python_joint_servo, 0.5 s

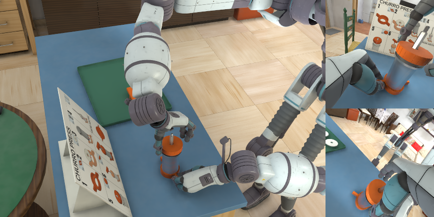R joints 118 27 -108 83 124 -95 -130, 668 -88 150, 1 3 -100, -100 -2 -1, 93, tips 21 1 153, 33 115 155, 9 115 155. L joints 36 19 -26 109 31 -53 49, 673 -35 19, 3 -72 -70, -100 -5 0, 0, tips 22 -48 153, 25 -71 155, 8 -56 78. Torso joints 454. Base. Camera 1216 551 1065, -46 -58 -67, -80 60 3
right.servo_j([2.053, 0.472, -1.889, 1.446, 2.162, -1.650, -2.271])
right.gripper.move(0.093)
right.move_thumb(0.021, 0.001, 0.153)
right.move_index(0.033, 0.115, 0.155)
right.move_middle(0.009, 0.115, 0.155)
left.servo_j([0.621, 0.323, -0.461, 1.904, 0.542, -0.929, 0.863])
left.gripper.move(0.000)
left.move_thumb(0.022, -0.048, 0.153)
left.move_index(0.025, -0.071, 0.155)
left.move_middle(0.008, -0.056, 0.078)
torso.move(0.454)
base.move(0.000, 0.000, 0.000)

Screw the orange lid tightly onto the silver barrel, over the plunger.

right.servo_j([2.051, 0.474, -1.886, 1.443, 2.168, -1.637, -2.237])
right.gripper.move(0.074)
right.move_thumb(0.021, 0.012, 0.153)
right.move_index(0.033, 0.104, 0.155)
right.move_middle(0.009, 0.104, 0.155)
left.move_thumb(0.024, -0.061, 0.149)
left.move_index(0.027, -0.057, 0.150)
